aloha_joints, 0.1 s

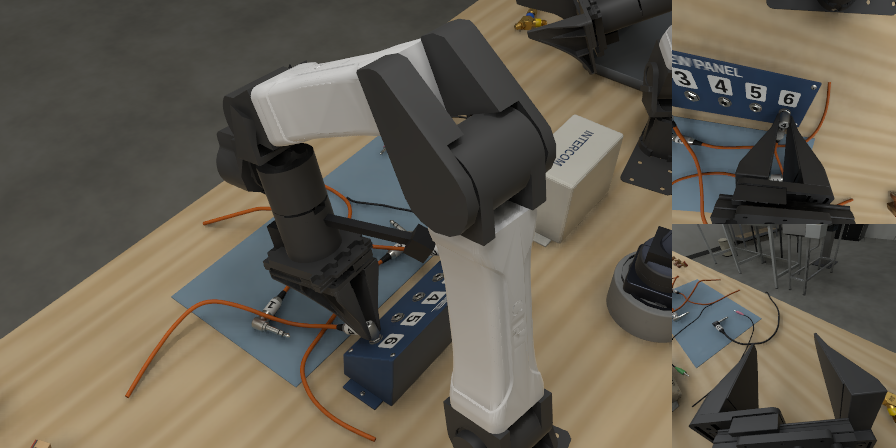R joints -60 -11 152 42 21 79, 291 -350 119, 80 48 -36, 55 -82 13, 75. L joints 19 12 109 76 88 8, 245 223 67, -30 6 -95, 18 98 0, 13. Camera -7 691 724, 38 -61 -69, -87 -50 -3
[0.328, 0.214, 1.909, 1.329, 1.528, 0.139, 0.17, -1.047, -0.197, 2.649, 0.730, 0.366, 1.387, 1.00]

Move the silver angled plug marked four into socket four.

[0.326, 0.207, 1.908, 1.330, 1.527, 0.137, 0.03, -1.047, -0.197, 2.649, 0.730, 0.366, 1.387, 1.00]
